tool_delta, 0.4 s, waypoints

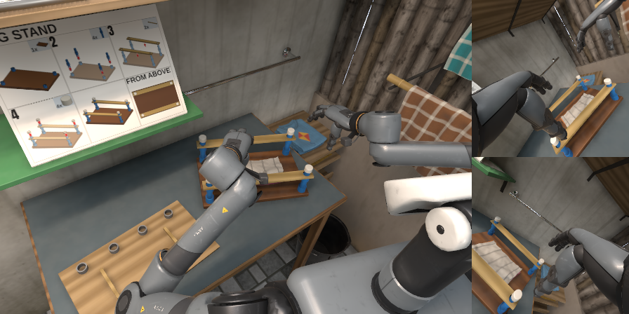R 303 605 722, -15 94 31, -41 -34 85, 90, tips 16 -6 124, 28 100 125, 6 100 125, -17 100 121. L 60 603 592, 14 92 37, -16 39 -91, 89, tips 17 6 124, 28 -100 125, 6 -100 124, -17 -100 121. Base. Camera 1730, 5 71 70, 100 -7 0

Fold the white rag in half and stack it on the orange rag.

R497497498500500500500t500500500i500500500m500500500r500500500 L500506500498500499501t500500500i500500500m500499501r500500500 B500500500
